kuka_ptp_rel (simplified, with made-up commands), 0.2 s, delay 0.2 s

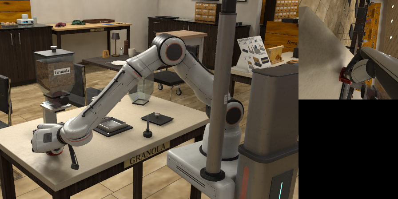R joints -78 39 96 -103 62 43, 418 582 879, 72 -39 -57, 47 88 -1, 0, tips 21 58 176, 23 77 178, 9 62 100, -14 57 89, -30 56 80. Torso joints 473. Camera -812 937 1506, 79 -53 -31, -55 -84 3

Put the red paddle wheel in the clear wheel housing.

PTP_REL {A1 0.00, A2 -1.49, A3 0.10, A4 1.01, A5 0.11, A6 -1.76}
SET_middle({middle_x 0.0, middle_y 0.2, middle_z -1.5})
SET_ring({ring_x 0.0, ring_y 0.5, ring_z -1.4})
SET_little({little_x -0.3, little_y 0.5, little_z -1.3})
